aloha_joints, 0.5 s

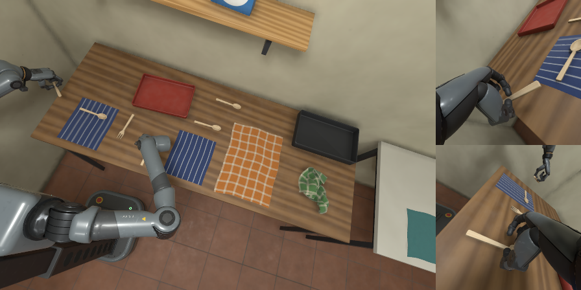R joints 16 79 -36 117 100 -49 -50, 459 -260 31, 1 0 -100, 27 96 0, 16, tips 17 24 107, 26 69 109, 6 44 75, -13 40 67. L joints 32 60 -35 95 68 -53 -1, 641 288 87, 0 -1 -100, -86 51 -1, 0, tips 18 -33 107, 25 -54 110, 6 -44 65, -13 -42 58. Torso joints 706. Base. Camera 168 -585 1146, 35 -2 -94, 24 -96 11
[0.557, 1.055, -0.605, 1.661, 1.188, -0.929, -0.011, 0.00, 0.018, -0.033, 0.107, 0.025, -0.054, 0.110, 0.006, -0.044, 0.065, -0.013, -0.042, 0.058, 0.284, 1.385, -0.631, 2.037, 1.738, -0.848, -0.868, 0.17, 0.017, 0.024, 0.107, 0.026, 0.069, 0.109, 0.006, 0.044, 0.075, -0.013, 0.040, 0.067, 0.706, 0.000, 0.000, 0.000]

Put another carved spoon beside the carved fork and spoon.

[0.557, 1.055, -0.605, 1.661, 1.189, -0.929, -0.011, 0.00, 0.018, -0.036, 0.106, 0.025, -0.050, 0.108, 0.006, -0.044, 0.065, -0.013, -0.042, 0.058, 0.282, 1.321, -0.670, 1.977, 1.701, -0.841, -0.911, 0.17, 0.017, 0.024, 0.107, 0.026, 0.069, 0.109, 0.006, 0.044, 0.074, -0.013, 0.040, 0.067, 0.706, 0.000, 0.000, -0.001]
